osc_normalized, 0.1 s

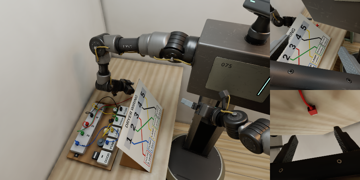R -46 -523 80, -65 43 -63, -55 -84 0, 80. L 187 -128 387, -52 -69 -50, -40 72 -57, 110. Base. Camera 703 -136 1058, -57 -30 -77, -40 91 -6

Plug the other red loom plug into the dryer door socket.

[0.000, 0.000, 0.000, 0.000, 0.000, 0.000, -0.46, 0.000, 0.000, 0.000, 0.000, 0.000, 0.000, -1.00, 0.000, 0.000, 0.000]
